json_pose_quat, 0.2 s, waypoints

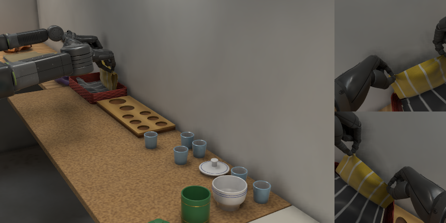R 734 23 118, 46 2 -89, 87 -18 45, 0, tips 15 45 122, 16 59 124, 7 45 63, -10 43 56, -22 42 51. L 802 179 142, 43 -27 -86, -81 32 -50, 0, tips 18 -40 123, 18 -53 123, 7 -45 63, -10 -43 56, -22 -42 51. Base. Camera -382 -1384 602, 68 65 -35, 69 -72 0
{"right": {"position": [0.734, 0.023, 0.118], "rotation": [0.146, 0.744, 0.625, 0.188], "gripper": 0.000, "thumb": [0.015, 0.045, 0.122], "index": [0.016, 0.059, 0.124], "middle": [0.007, 0.045, 0.063], "ring": [-0.010, 0.043, 0.056], "little": [-0.022, 0.042, 0.051]}, "left": {"position": [0.802, 0.179, 0.142], "rotation": [0.106, -0.532, 0.805, -0.240], "gripper": 0.000, "thumb": [0.018, -0.040, 0.123], "index": [0.018, -0.053, 0.123], "middle": [0.007, -0.045, 0.063], "ring": [-0.010, -0.043, 0.056], "little": [-0.022, -0.042, 0.051]}, "base": [0.000, 0.000, 0.000]}

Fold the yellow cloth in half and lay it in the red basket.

{"right": {"position": [0.733, 0.023, 0.115], "thumb": [0.017, 0.054, 0.118], "index": [0.018, 0.048, 0.120], "ring": [-0.010, 0.043, 0.055], "little": [-0.021, 0.042, 0.051]}, "left": {"position": [0.800, 0.180, 0.137], "rotation": [0.103, -0.533, 0.805, -0.239], "thumb": [0.017, -0.052, 0.118], "index": [0.019, -0.042, 0.120], "little": [-0.021, -0.041, 0.051]}}
